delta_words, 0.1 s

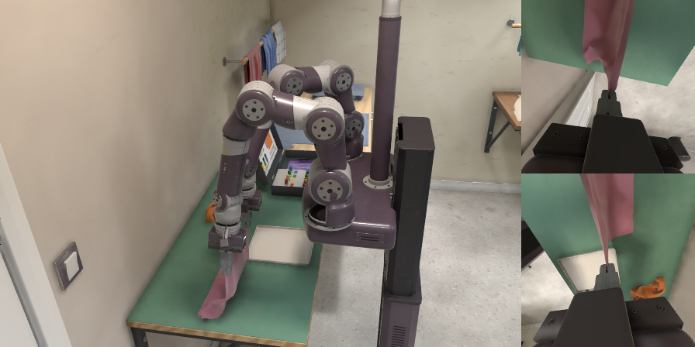R -92 839 1249, -3 99 13, -98 -5 21, 2. L -142 839 1019, -10 99 -10, 97 7 -22, 2. Base. Camera 1040, -3 47 88, 100 6 0

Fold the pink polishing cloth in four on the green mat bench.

R right 30 down 23 near 6 tipnear 1 tipright 3 close 1 L right 29 down 24 near 6 tipnear 1 tipright 3 close 2
